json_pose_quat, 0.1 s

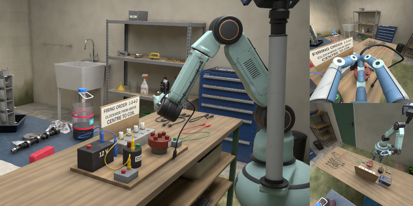R 460 28 1152, 59 -80 -11, -74 -48 -47, 0, tips 0 -12 148, 4 2 148, -5 2 149. Base. Camera -249 1279 1491, 50 -83 -24, -85 -52 3
{"arm": {"position": [0.460, 0.028, 1.152], "rotation": [0.148, 0.561, -0.489, 0.651], "gripper": 0.000, "thumb": [0.000, -0.012, 0.148], "index": [0.004, 0.002, 0.148], "middle": [-0.005, 0.002, 0.149]}, "base": [0.000, 0.000, 0.000]}

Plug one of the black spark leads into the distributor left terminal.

{"arm": {"position": [0.463, 0.025, 1.115], "rotation": [0.217, 0.607, -0.415, 0.642], "gripper": 0.061, "thumb": [0.000, 0.026, 0.118], "index": [-0.039, -0.022, 0.096], "middle": [0.039, -0.022, 0.095]}}
